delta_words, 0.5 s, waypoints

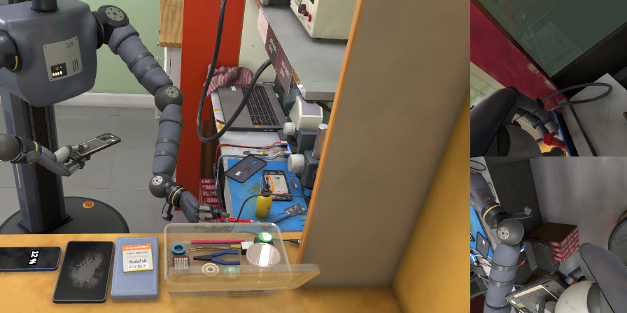R -335 796 1173, 67 -11 74, 28 95 -11, 1, tips 15 37 124, 21 54 126, 4 53 125, -12 51 120, -27 49 109. L 65 935 1092, 100 3 -1, 1 0 100, 19, tips 15 -30 124, 23 -64 125, 6 -64 125, -10 -40 66, -21 -39 60. Camera 1711, 6 55 83, 99 -10 0

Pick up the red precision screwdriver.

R right 1 up 1 away 1 tipaway 0 close 1t506529487i498477488m501495498r501498499l500500500 L right 6 tipleft 1 close 1t500498500i500502500m500502500r500500500l500500500
